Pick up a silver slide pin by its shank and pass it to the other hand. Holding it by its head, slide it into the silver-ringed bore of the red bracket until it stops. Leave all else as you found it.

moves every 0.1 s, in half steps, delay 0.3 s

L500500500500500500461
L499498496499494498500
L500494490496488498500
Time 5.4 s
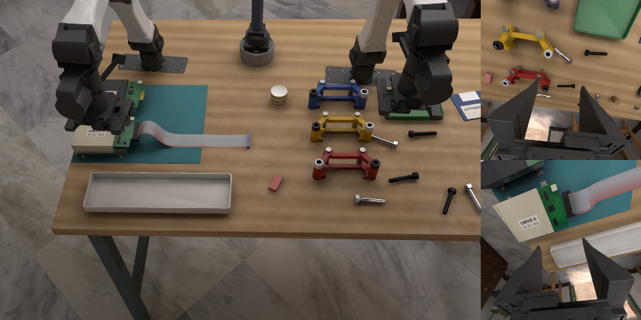C553 R416724448501600500599500487075 L580714448500600500599500488075

L495496478496476498500
L488500463497468500500
L485506456500462500500
L485510453502458499500
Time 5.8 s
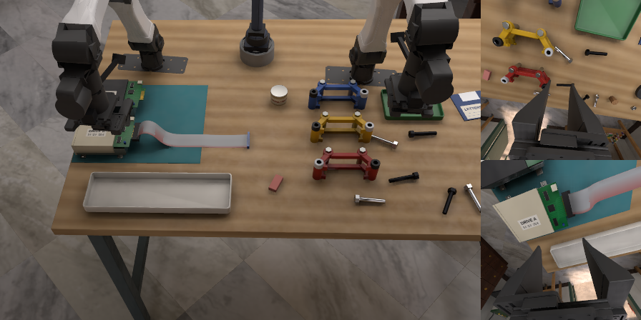C553 R416724448501600500599500487075 L580714447500600498600500492036

L487516456503458500500
L489518458503458500500
L489520458503458500500
L487520456502456499500
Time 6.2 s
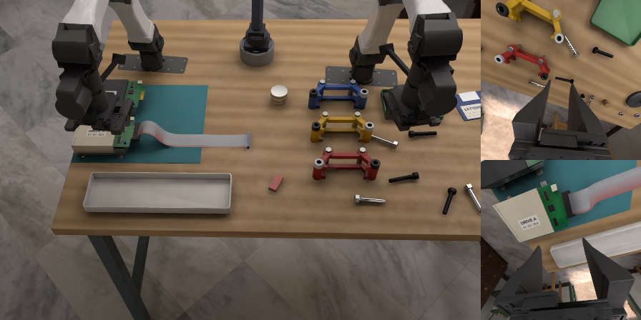C553 R416724448501600500599500487075 L577715439501600498598500517036

L486522457502458499500
L489524458502458499500
L487526459502458499500
L487528459499456498500
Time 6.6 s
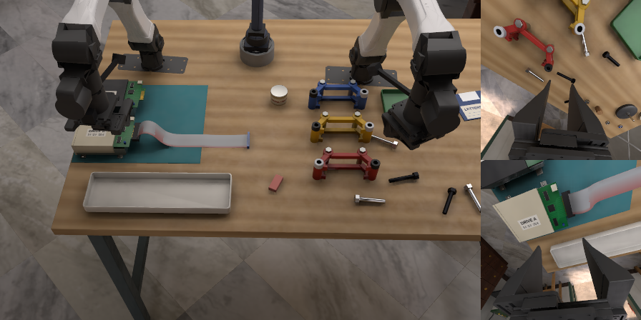C553 R416724448501600500599500487075 L574719430501600499589499546036

L488528460499456498500
L490530459499456498500
L490530462499458498500
L490530462499458498500
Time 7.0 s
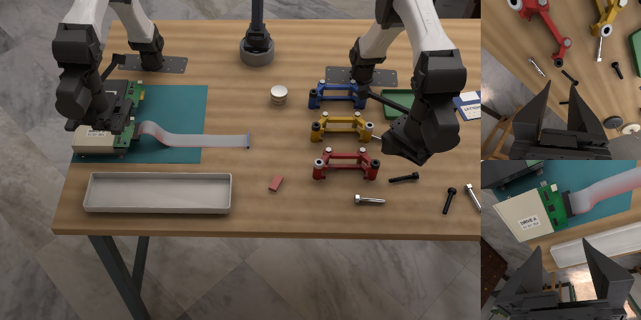C553 R416724448501600500599500487075 L572724423502600500573499569036

L490530462499458498500
L491534464499458498500
L491536466499458498500
L492540468499456498500
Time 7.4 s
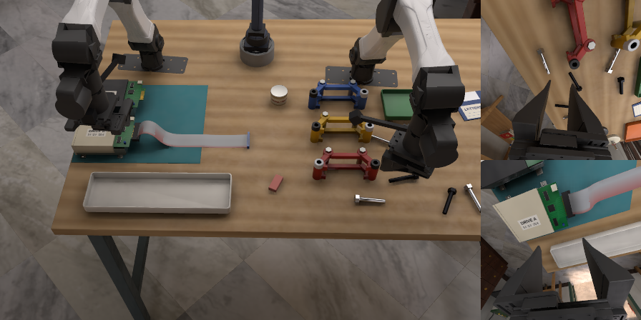C553 R416724448501600500599500487075 L570729417502600500554499584036

L493540472499460498500
L495538478499464498500
L496534485500474500500
L497532490502484499500
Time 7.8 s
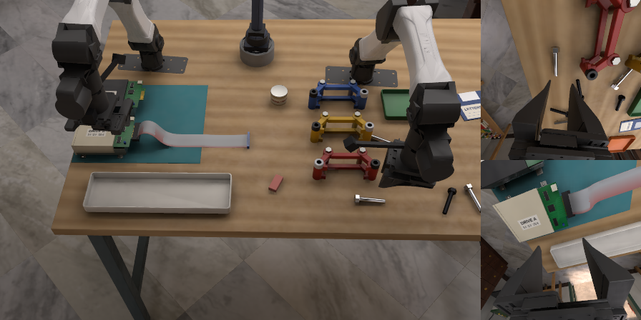C553 R416724448501600500599500487075 L568736410503600500527499596036

L499524493
L499516496
L500510497500498500500
hold
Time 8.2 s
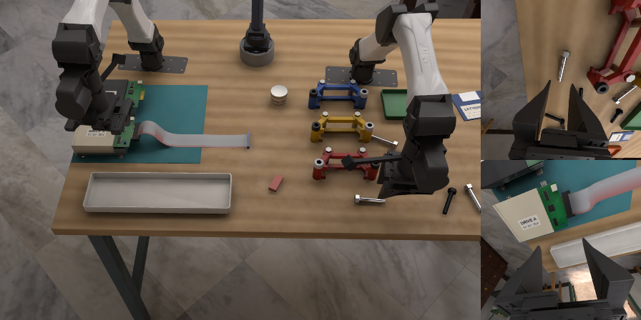C553 R416724448501600500599500487075 L568741408503600500515499599036

hold
L500504500
L501508502498500501500
L503512503494500502500
L501522502493500503500
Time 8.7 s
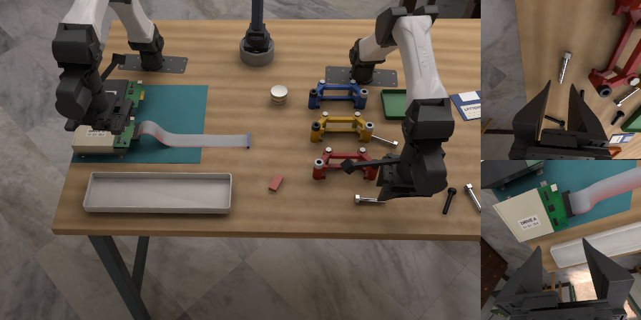C553 R416724448501600500599500487075 L568742408503600500515499599036

L501532502493500503500
L501538502
L500536503
L500526500
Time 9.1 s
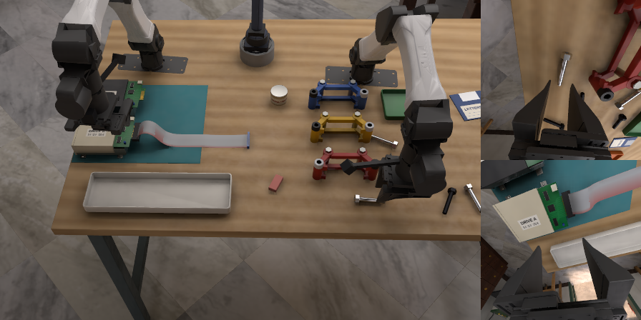C553 R416724448501600500599500487075 L568745408502600498514501599036

L499518498
hold
L500508500
hold
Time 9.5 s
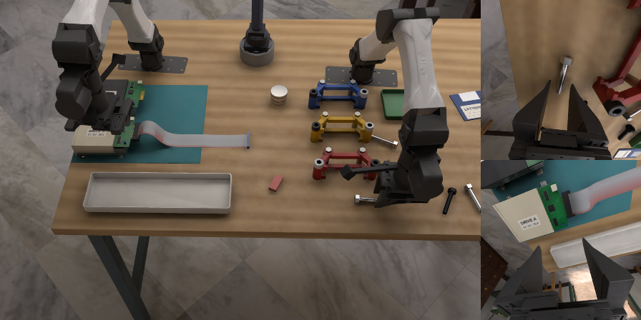C553 R416724448501600500599500487075 L569751409501600497514503599036

hold
hold
R500500500500500500463 L497502500501502502464
hold
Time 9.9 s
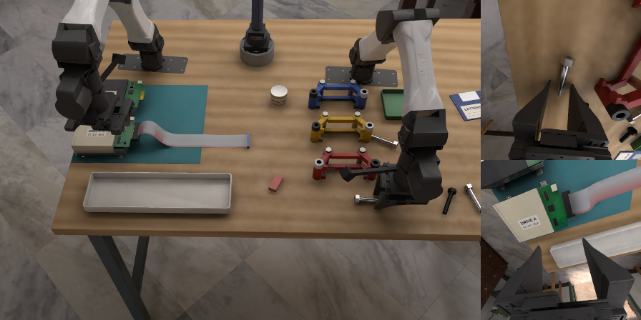C553 R416724448501600500599500487075 L569752409501600496514503599036

hold
L500502500500500500500
hold
hold
R509498498496498498500 L497490503501500502500
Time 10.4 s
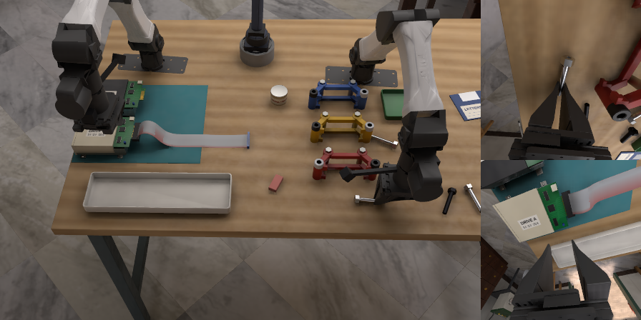C553 R416724448501600500599500487038 L568752408501600497515503599009

R527494496489494493500 L491466505502500506500
R549490494483490488500 L478442510503502516500
R569486490475488482500 L460426517504502527500
R581484488471486477500 L443424525507502538500
R588484488470484476500 L429428530511502542500
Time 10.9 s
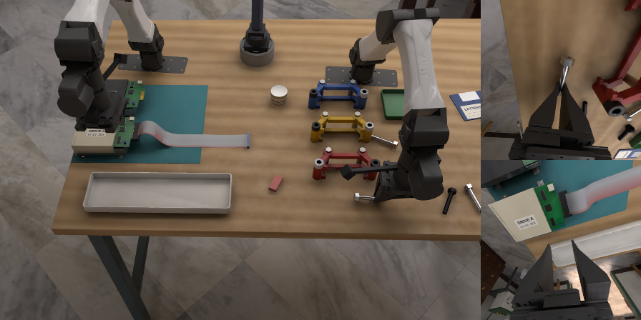C553 R419723448503600496599497489038 L567749409499600498515502599009

R591482488470482476500 L420438534513502544500
R592482490470484478500 L416448540510502544500
R592482490468484477500 L410454542510504544500
R589480492470484476500 L409458543510504544500
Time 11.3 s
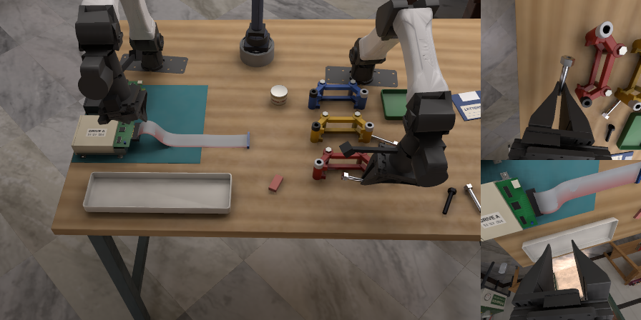C553 R433721446518596480598482501038 L557737413476597503515500599009

R589480492470482476500 L409460543510502544500
R589482495468482477500 L409464543510502544500
R590482494468482477500 L415470541508502542500
R590480494470484476500 L422476535507502538500
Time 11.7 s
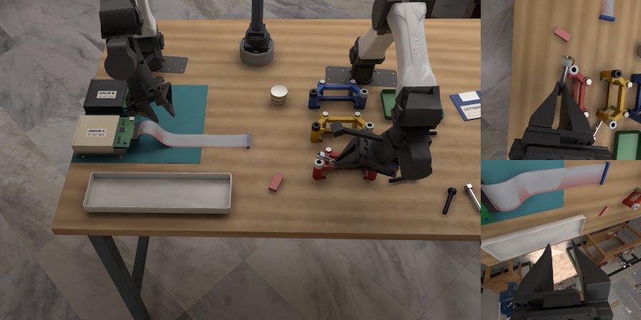C553 R450717444534587464594470516038 L541729421452587510518499598009

R592480490470484476500 L437480528507502531500
R592482490470482476500 L455486521505502522500
R592484490468482477500 L473488514504500515500
R591484491468482477500 L484490508502500509500
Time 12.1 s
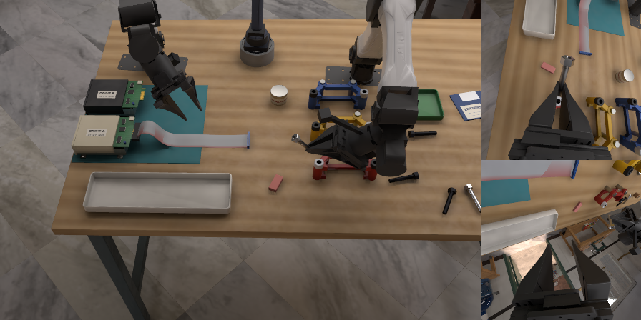C553 R466714442551572453586461533038 L526724428432572515520498598009

R589484489471482477500
R587488486471482477500 L496494501
R585490485471482477500
R584492486471484477500
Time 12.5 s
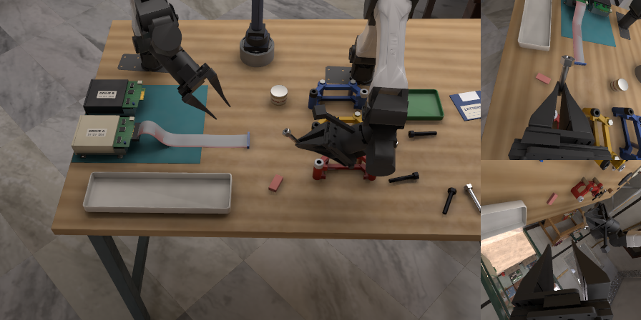C553 R483712440566554447575458551038 L521723430427566517521497598009

R580490487472484479500
R571492489475484479500
R558494489479488484500
R542496492486492489500
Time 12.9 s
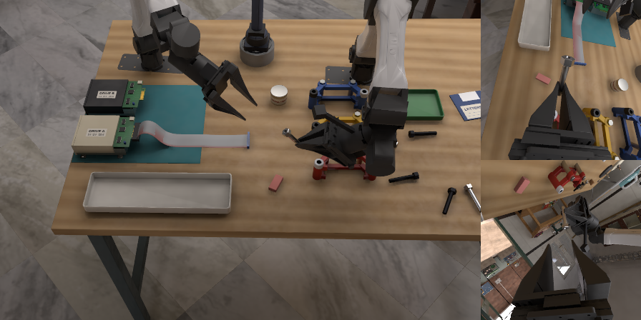C553 R499710437578533446563459566038 L521723431427566517521497598009

R525498493492494494500
R515500496496496495500
R510498497
hold
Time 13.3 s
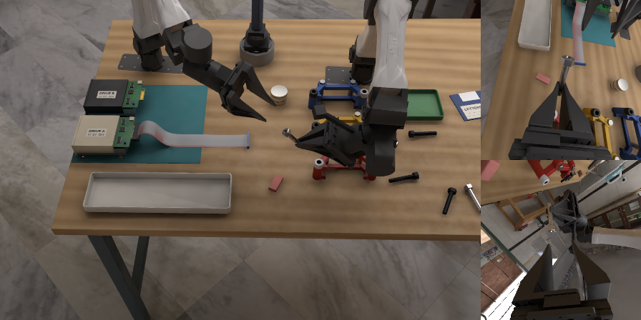C553 R508708435584519449555463575038 L521723431427566517521497598009

hold
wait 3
R505504491499500498500
R509512482499502498500
R520520474500502500500
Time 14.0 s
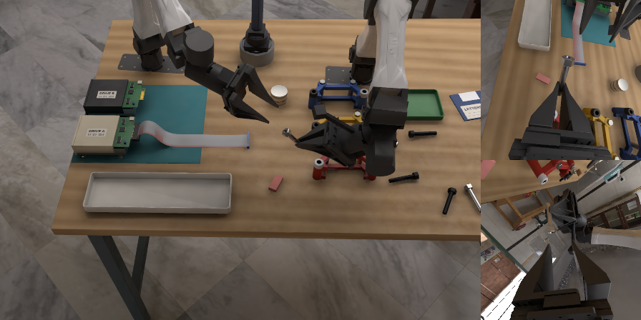C553 R510709435584518449554463576038 L521723431427566517521497598009

R528522467500504500500
R530520468
R529516472502502499500
R522512480
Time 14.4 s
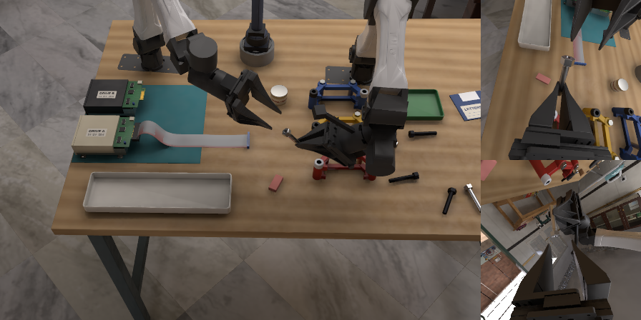C553 R512712431584518448554463575038 L521723431427566517521497598009

R516508487502502499500
R511504494
R508500494
R505500496500500500500
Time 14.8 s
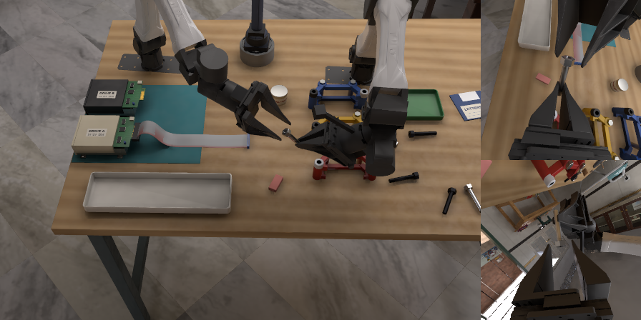C553 R516715427583519448555462574038 L521723431427566517521497598009

hold
R502500499
hold
hold
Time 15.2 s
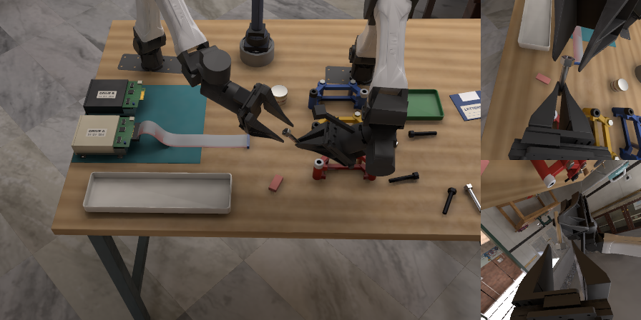C553 R517715426583519448555462574038 L521723431427566517521497598009

hold
R500502500500500500462
hold
hold
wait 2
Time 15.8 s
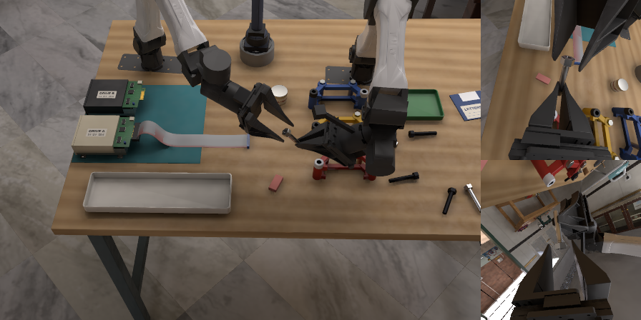C553 R517715426583519448555462574029 L521723431427566517521497598009

hold
L497494500501500504527
hold
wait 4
L507490499498498501500
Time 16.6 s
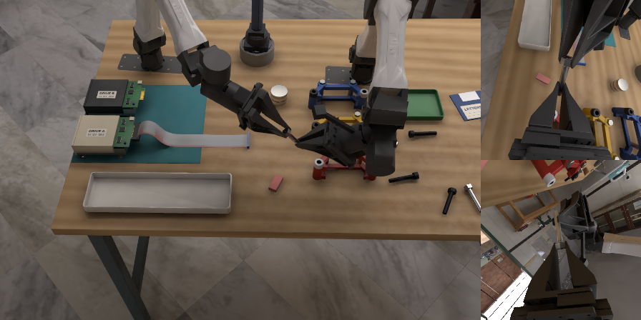C553 R517715426583519448555462574016 L521723431427566517521497598011

L527482499
R504502499501500504500 L554480500499496498500
R512502498502500512500 L583484504497492497500
R523500497501500520500 L602492508496488495500
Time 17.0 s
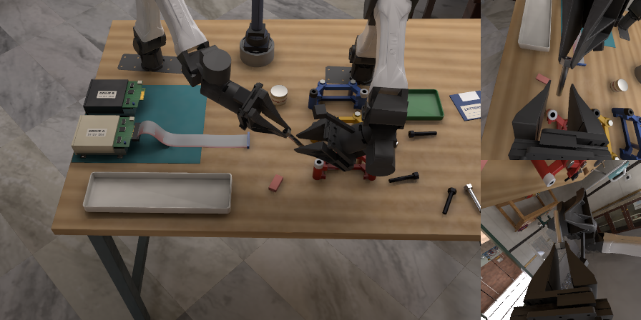C553 R517715426583519448555462574016 L521723430427566517520497598036

R533498496500502528500 L608498513496486495500
R540498496501502533500 L602504515496486495500
R542500497501502536500 L589508518497488497500
R543502499502500537500 L571510517499492496500
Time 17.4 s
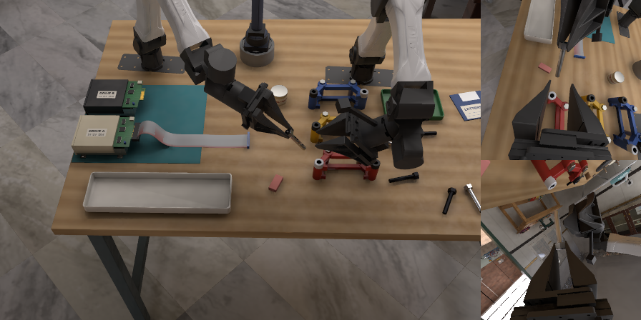C553 R519715426582525448558465574016 L535720431427567512515499599036

R542506497502500537500 L549506512500494497500
R540510498502500537500 L529504507
R538514500502502537500 L517502505499498498500
R533520499502502534500 L508502504
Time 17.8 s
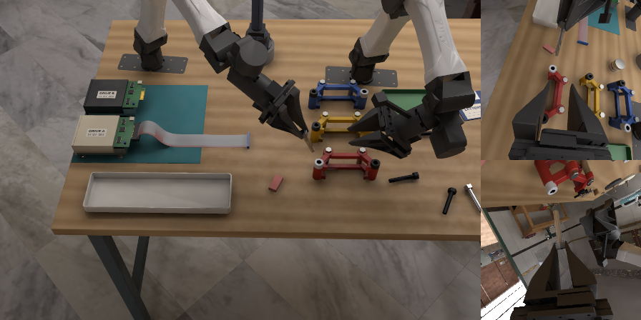C553 R527715426573543448565478573016 L552721433428569505507500600036

R524524498501502530500
R516524500502500524500
R507520499501500517500
R504512499500500510500
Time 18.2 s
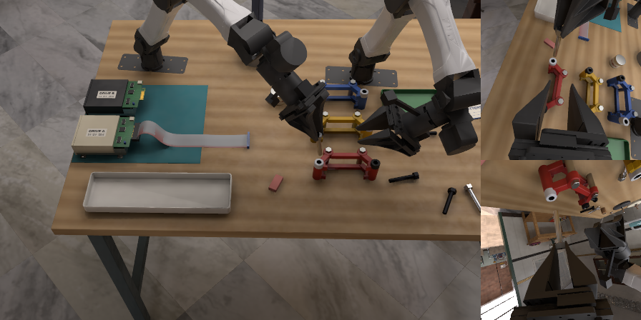C553 R534718425559562448569494572016 L556722434428569504505500600036

R502508499499500506500
hold
R500502497
hold
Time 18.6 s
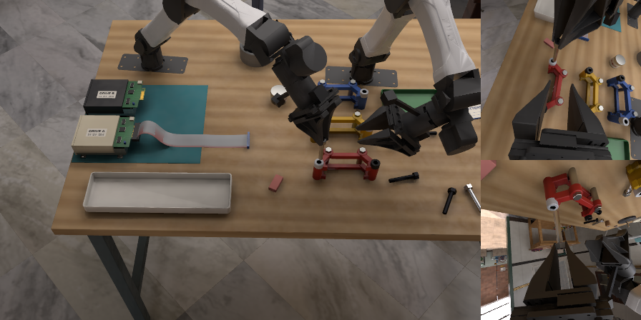C553 R536722426553568449569500572016 L556722434428569504505500600036

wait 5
R500498497496500501500
R499496496494500499500
R499500496
R500502497
R500504497
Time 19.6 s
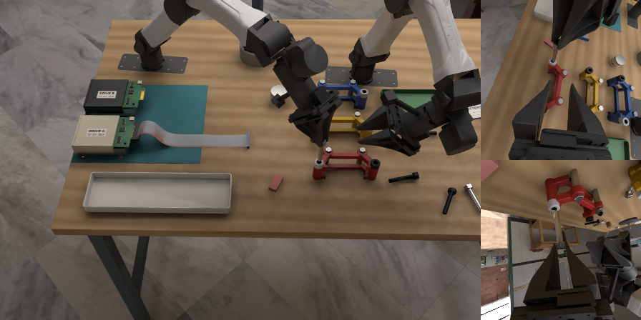C553 R536722426552568449569501572016 L556722434428569504505500600036

R499504498
R499504498 L503500500
R499502498
L501500502
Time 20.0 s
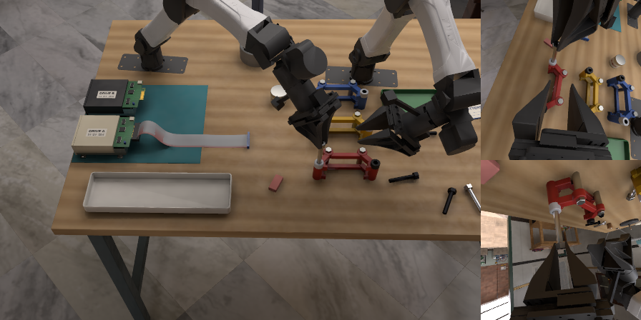C553 R536724425552567448570502572016 L556722434428569504505500600036

R500498500
hold
hold
hold
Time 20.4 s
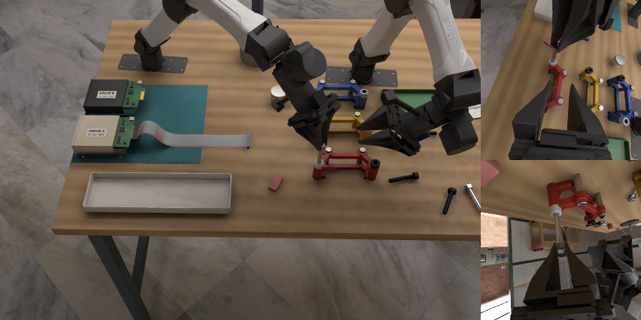C553 R535725425552567447570502572016 L556722434428569503505500600036

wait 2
R500506500500500500500
R500516500501500502500
R502524499
R502534499
R500540497
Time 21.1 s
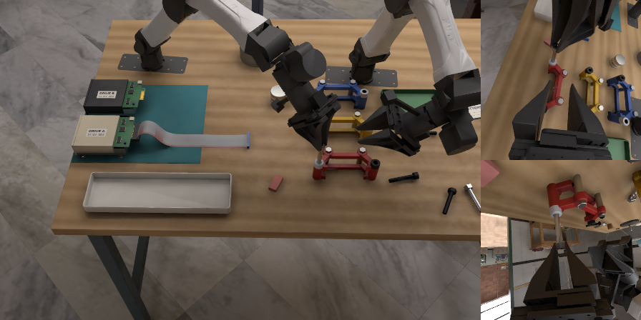C553 R536726425552567448570502572016 L556722434428569503505500600036

R500544497
R502544499
R500542500
R500536500
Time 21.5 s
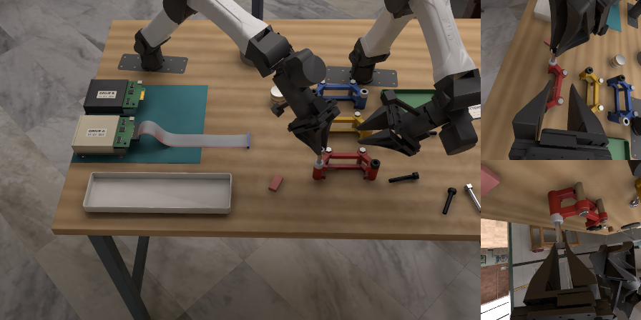C553 R536731425552568448570502572016 L556722434428569503505500600036

R500530500
R499524498
hold
hold
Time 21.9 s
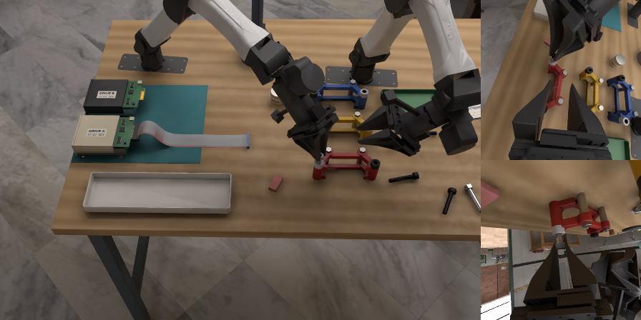C553 R536736425552567448570502572016 L556722434428569503505500600036

hold
hold
R500520500501500502522
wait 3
R497494503
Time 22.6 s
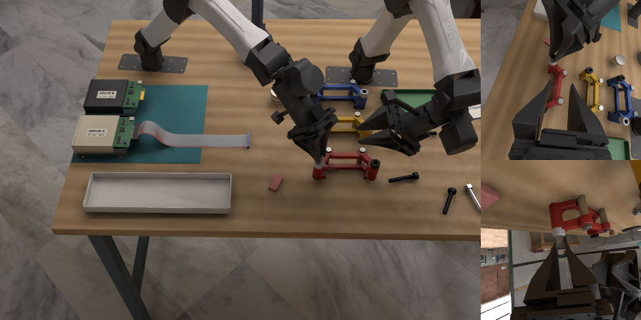C553 R536737425552567447570502572031 L556722434428569503505500600036

R492476506
R484454513
R480432519
R479426522
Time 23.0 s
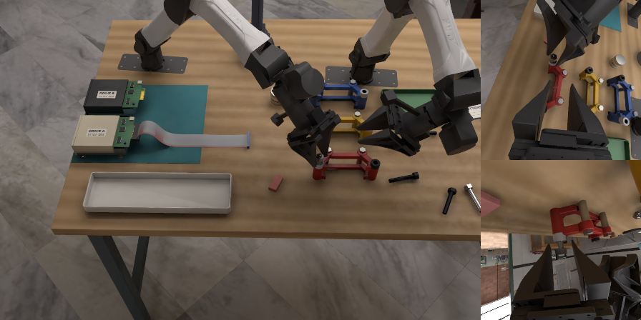C553 R535737425552568448570502572038 L556722434428569503505500600036

R480432519
R483444517
R487458513
R489472509499502498500
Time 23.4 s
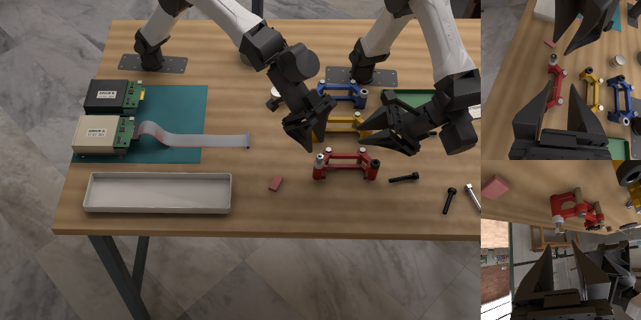C553 R532726429552568448570502572038 L556722434428569503505500600036

R494484505
hold
R500496500500500500500
hold
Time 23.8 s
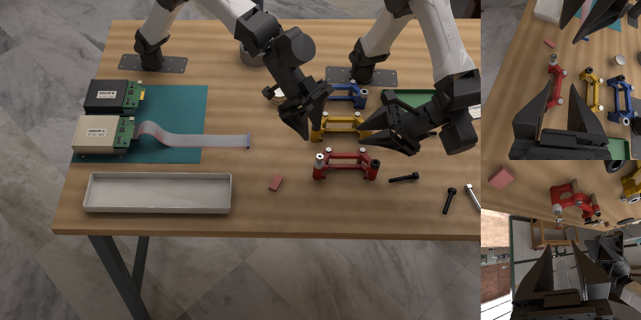C553 R530719431552567447570502571038 L556722434428569503505500600036

hold
hold
R498500501
hold
